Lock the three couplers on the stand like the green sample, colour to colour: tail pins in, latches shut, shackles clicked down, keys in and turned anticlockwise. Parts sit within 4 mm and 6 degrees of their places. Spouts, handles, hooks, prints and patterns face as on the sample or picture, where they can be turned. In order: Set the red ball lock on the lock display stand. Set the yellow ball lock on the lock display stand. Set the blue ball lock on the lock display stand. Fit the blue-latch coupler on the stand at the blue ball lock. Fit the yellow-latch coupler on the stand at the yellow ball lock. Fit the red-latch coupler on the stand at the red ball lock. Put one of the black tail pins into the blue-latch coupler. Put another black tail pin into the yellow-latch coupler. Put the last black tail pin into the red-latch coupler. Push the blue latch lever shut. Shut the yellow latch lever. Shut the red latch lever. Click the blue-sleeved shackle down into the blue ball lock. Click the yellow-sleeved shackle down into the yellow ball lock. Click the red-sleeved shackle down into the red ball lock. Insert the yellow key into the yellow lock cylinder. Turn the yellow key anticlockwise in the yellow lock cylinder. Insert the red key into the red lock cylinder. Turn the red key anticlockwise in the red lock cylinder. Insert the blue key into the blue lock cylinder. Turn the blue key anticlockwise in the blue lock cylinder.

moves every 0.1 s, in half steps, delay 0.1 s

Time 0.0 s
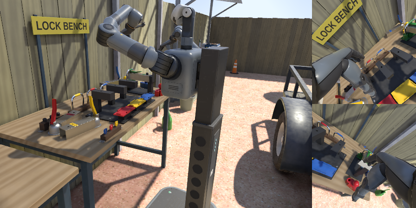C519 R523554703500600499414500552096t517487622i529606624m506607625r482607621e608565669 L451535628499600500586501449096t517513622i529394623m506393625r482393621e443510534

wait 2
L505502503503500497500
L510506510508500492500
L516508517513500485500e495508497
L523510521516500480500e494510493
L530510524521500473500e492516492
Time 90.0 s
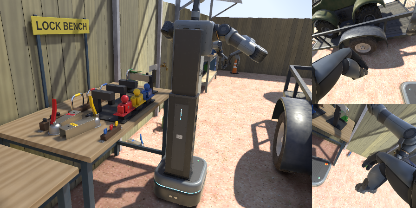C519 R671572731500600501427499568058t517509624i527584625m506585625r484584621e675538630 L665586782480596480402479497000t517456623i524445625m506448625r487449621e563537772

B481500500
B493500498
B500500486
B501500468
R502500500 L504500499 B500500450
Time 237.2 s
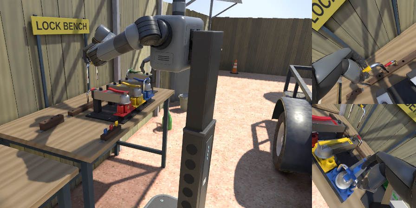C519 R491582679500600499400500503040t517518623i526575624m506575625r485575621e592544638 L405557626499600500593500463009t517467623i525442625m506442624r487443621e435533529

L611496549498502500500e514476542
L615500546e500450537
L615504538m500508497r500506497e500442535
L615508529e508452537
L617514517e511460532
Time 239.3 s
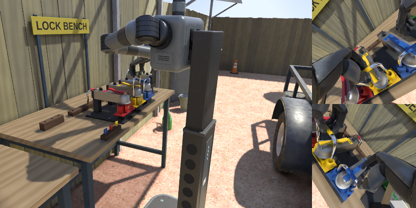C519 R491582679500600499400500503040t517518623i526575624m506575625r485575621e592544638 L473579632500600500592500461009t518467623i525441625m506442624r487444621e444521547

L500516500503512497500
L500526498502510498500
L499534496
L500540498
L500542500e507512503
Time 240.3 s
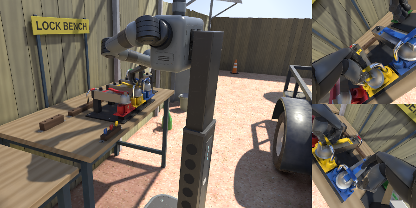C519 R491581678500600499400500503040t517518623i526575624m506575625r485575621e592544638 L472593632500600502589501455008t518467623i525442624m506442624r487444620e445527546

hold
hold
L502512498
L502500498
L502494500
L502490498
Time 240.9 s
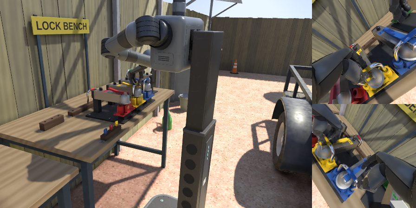C519 R491582679500600499400500503040t517518623i526575624m506575625r485575621e592544638 L472592632501600500589499455008t518467623i525441625m506442624r487443621e445527546

L502488498
hold
hold
L502494500t501484495i499510497m500505498r500503499
L502498500t501500500i500501500m500501500r500501500
Lt500501500i500499500m500499500r500499500
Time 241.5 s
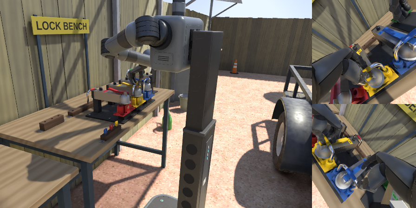C519 R491582679500600499400500503040t517518623i526575624m506575625r485575621e592544638 L472592632501600501590500455011t518468624i525440625m506441625r487443622e445527546

Lt500501500i500498500m500498500r500498500
Lt500501499i500498499m500498499r500497500
Lt500502499i500498499m500497499r500497500
Lt500505500i501494500m500494500r499491500
R495500497 L500498498t499504501r499493499
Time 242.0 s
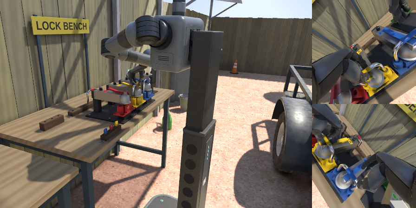C519 R491582679500600499400500503040t517518623i526575624m506575625r485575621e592544638 L473592632501600500589499455017t518471623i525436625m506437624r486438622e445527546

R475502491 L500480498i500496500e497486503
R449502485500502500500 L495460495i500499500
R423504476500506500500 L482444482500502500500
R401506469500508500500 L463440463
R385506464500510500500 L439452440500502500500e441472437
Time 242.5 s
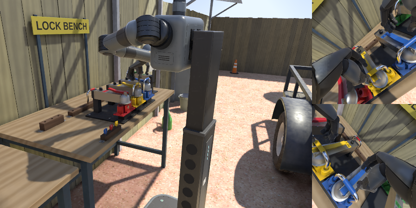C519 R475583675500600498400501506040t517518623i526575624m506575625r485575621e581546643 L469581628500600501589500455024t517474624i525433625m506433625r486433621e439522542

R378506460502512502500 L423472421500504500500e436476414
R376508458502514502500 L415488413500506500500e438478397
R374508459500516502500 L414498411498506500500
R376508460500518502500 L416508410498506500500
R376508460500518502500 L417512412498506500500
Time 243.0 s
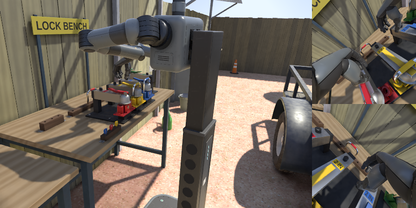C519 R442585664501600499402501520040t517518623i526575624m506575625r485575621e552553646 L447578605500600501587500450024t517474624i525433625m506433625r486433621e423516514

R376508460502516500500 L417514412498508500500e482478381
R378510460502516500500 L417516412500508500500e492472381
R378514460500516502500 L416516410500508500500e502472383
R383520461500514502500 L417516412500508500500e512472391
R394524466500510502500 L417514414500508500500e520470399
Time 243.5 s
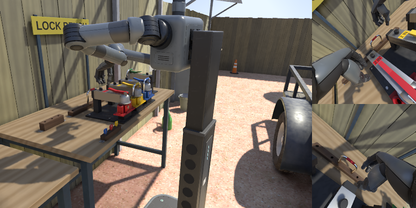C519 R408589654501600499406502534040t517518623i526575624m506575625r485575621e519552638 L423582581500600500583500444024t517474624i525433625m506433625r486433621e422509482

R409528471500508502500 L417514414498508500500e526470408
R432532478 L417516412498506500500e531470417
R451536484500502502500 L417514412500506500500e534472425
R474536492500502502500 L417514414500506500500e533470437
R487528495 L420514416500506500500
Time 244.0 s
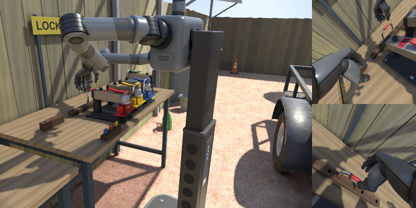C519 R391597649501600500407501537040t517518623i526575624m506575625r485575621e502547628 L400586557500600499578499438024t517474624i525433625m506433625r486433621e430501460

R497518497 L428512424500504500500
R500506500 L436510434
L447508446500502502500
L457506456
L470506468
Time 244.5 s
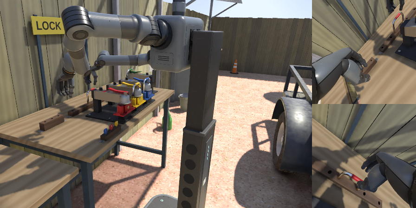C519 R391600648501600500407501538040t517518623i526575624m506575625r485575621e502547627 L383589540500600499576500436024t517474624i525433625m506433625r486433621e435498452

L478504476
L489502488
hold
hold
hold
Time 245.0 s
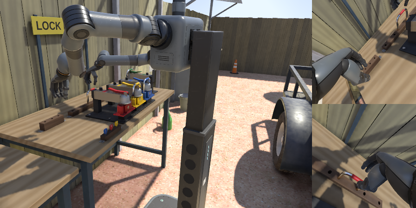C519 R391600648501600500407501538040t517518623i526575624m506575625r485575621e502547627 L381589537500600499577500436024t517474624i525433625m506433625r486433621e436497452

hold
L502500502
hold
L500500502
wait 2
R500514502t500503500i500498500m500496499r500497500
R500528502t500505500i500496500m500494499r500495500
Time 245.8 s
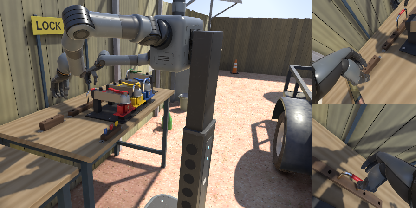C519 R391601649501600500407501538039t517519623i526574624m506574625r485575621e502547627 L381589538500600499577500436024t517474624i525433625m506433625r486433621e436498452

R500534500i500496500r500495500
R500534500t500504500i500496500m500495500r500494500
R500530502t500503500i500496500m500496500r500494500
R502522500i500496500m500496500r501494500
R502516500t500503500i500496500m500496500r501494500
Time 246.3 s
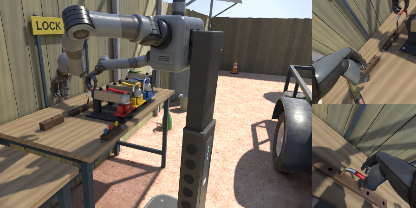C519 R391609649501600500407501538026t517525623i525568624m506566624r486566621e501548624 L381589538500600499577500436024t517474624i525433625m506433625r486433621e436498452

R500512500i500496500m500496500r501494500
R500506500t500503500i500496500m500496500r501494500
R500502500t500503500i500496500m500496500r501494500
Rt500503500i500496500m500496500r501494500
Rt500504500i500496500m500496500r501494500
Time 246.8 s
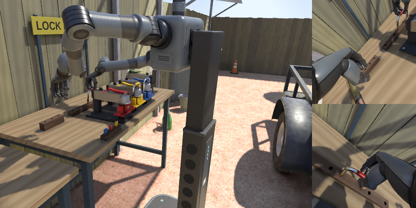C519 R391611649501600500407501538017t517528623i525562625m506560624r487557622e500548624 L381589538500600499577500436024t517474624i525433625m506433625r486433621e436498452

Ri500496500m500495500r500499499
Rt500499500i500495500m500495500
Ri500495500m500498500
Ri500495500m500501500
Ri500495500
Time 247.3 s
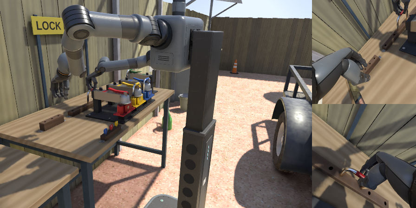C519 R391611649501600500407501538014t517526624i524556625m506557625r487556621e500548624 L381589538500600499577500436024t517474624i525433625m506433625r486433621e436498452

Rt500508499i500497499m500498499
Rt502520495i499491496m500493498r500499500
Rt503532489i499485493m500490496r500497499
Rt504533486i499481491m500490495r500496499
Rt504533486i498480491m500488495
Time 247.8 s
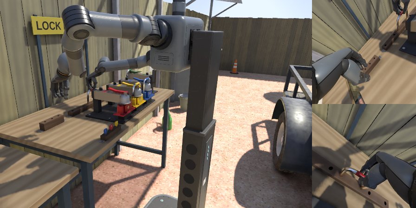C519 R391611649501600500407501538009t517530623i524556625m506556625r487555621e500548624 L381589538500600499577500436024t517474624i525433625m506433625r486433621e436498452

R500496500
R500478500i498479490r500496498
R500454500m500488494
R501422494
R505398485
R511388467
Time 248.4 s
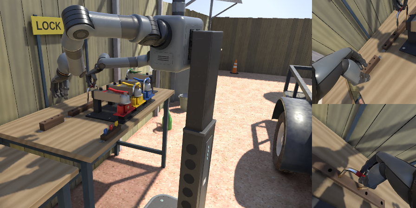C519 R391600648501600500407501538009t517530623i524555625m506556625r487554620e503548628 L381590538500600499577500436024t517474624i525433625m506433625r486433621e436498452

R514384446
R519392428r500498499
R525400419
R540410411e506504501
R556422410
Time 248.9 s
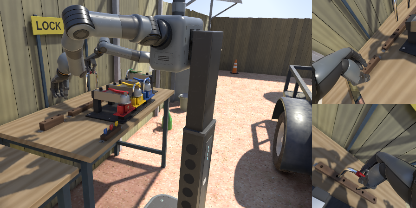C519 R397569629500600500407500538009t517530623i524555625m506556625r487555620e505549629 L381590538500600499577500436024t517474624i525433625m506433625r486433621e436498452

R577438413
R591454420
R602468426
R610480432
R615492437
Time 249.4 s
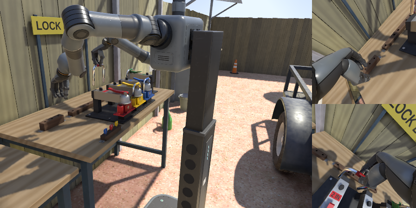C519 R421558608500600500407500538009t517530623i524555625m506556625r487555620e515558627 L381590538500600499577500436024t517474624i525433625m506433625r486433621e436497452

R618500441e559536497
R617516445
R611532448
R591548457
R570562466
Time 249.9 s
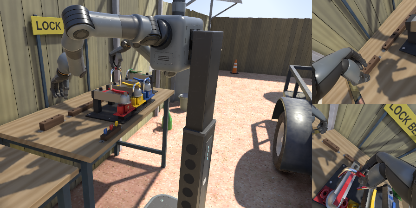C519 R450565594500600500407499538009t517530623i524555625m506556625r487555620e535567626 L381589538500600499577500436024t517474624i525433625m506433625r486433621e436498452

R544566478
R524562487
R511546493
R504530499500500498500
R502514500t505533486m500487493r500499500
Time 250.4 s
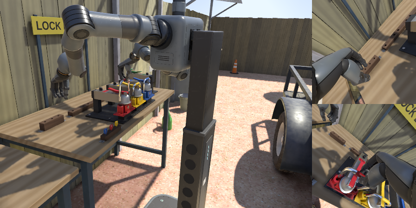C519 R457579591500600500407500538009t517530623i524555625m506556625r487555620e548569625 L381589538500600499577500436024t517474624i525433625m506433625r486433621e436498452

hold
hold
R500498500
hold
hold
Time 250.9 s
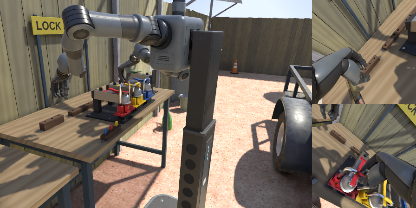C519 R457580591501600500407501538009t517530623i524555625m506556625r487555621e548569625 L381589538500600499577500436024t517474624i525433625m506433625r486433621e436498452

hold
R494506501502496498500
R489516505503492495500e492492512
R491528504501494496500e500494510
R497534503e511498504
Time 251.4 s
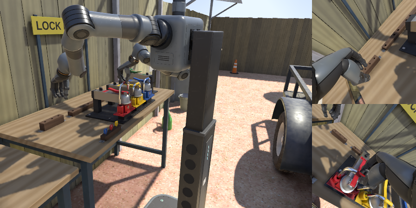C519 R455583591503600502406502535009t517530623i524555625m506556625r487555621e548569627 L381589538500600499577500436024t517474624i525433625m506433625r486433621e436497452

R502540500e518502500
R502540500e518500500
R502538500
R500532500
R500526500
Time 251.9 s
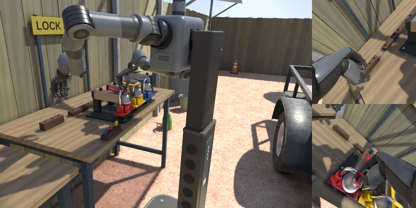C519 R455593591503600501406502534009t517530623i524555625m506555625r487555620e552569627 L381589538499600499577500436024t517474624i525433625m506433625r486433621e436497452

R502530502
Rt504533486i498481491m500490495r500497499
hold
R498528500
hold
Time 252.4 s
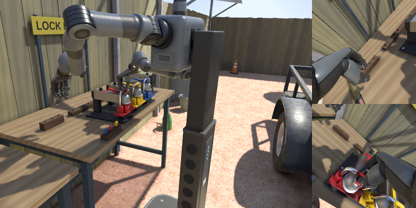C519 R455593591502600501406501534009t517530623i524555624m506555624r487554620e552569626 L382589538499600499577500436024t517474624i525433625m506433625r486433621e436498452

R500526502
R500514500
R500502500
R500496500
R500490500
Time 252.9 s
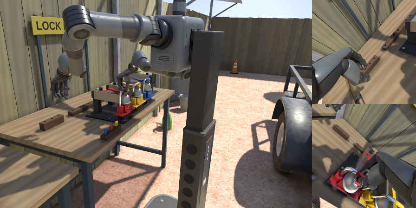C519 R455593591504600501406503534009t517530623i524555625m506555624r487554620e552569626 L381590538500600499577500436024t517474624i525433625m506433625r486433621e436498452

R500490500
hold
hold
R500496500t502518495i499490496m500494497r500499499
R500500500t500499500i500499500m500499500r500501500
Ri500501500m500501500
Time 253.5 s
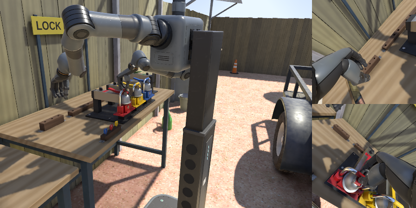C519 R455593591503600501406502534011t517528624i524556625m506556625r487554620e552569626 L381589538500600499577500436024t517474624i525433625m506433625r486433621e436497452

Rt500499500i500502500m500502500r500502500
Rt500499499i500502499m500503499r500503500
Rt500498500i500503500m500503500r500503500
Rt500494500i501510500m500511500r499509500
R500498500t500491500i501514500m500513500r499515501
